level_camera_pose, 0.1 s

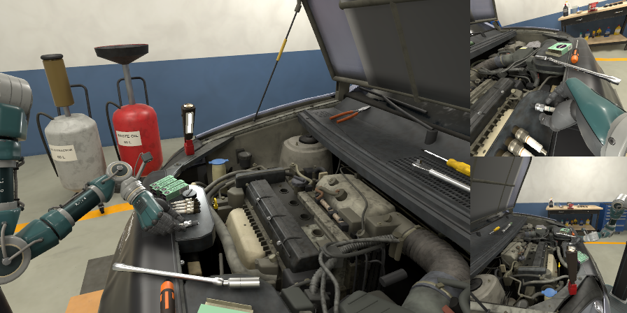R -172 511 701, 72 67 16, 23 -1 -97, 13, tips 17 27 124, 16 66 125, 6 44 74, -10 40 66, -21 39 59. Camera 1404, -2 41 91, 100 4 0
R457628425572567516523499403013t500500500i500500500m500500500r500500500l500500500

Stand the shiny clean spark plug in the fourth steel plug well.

R457629425571568517524500403013t499500500
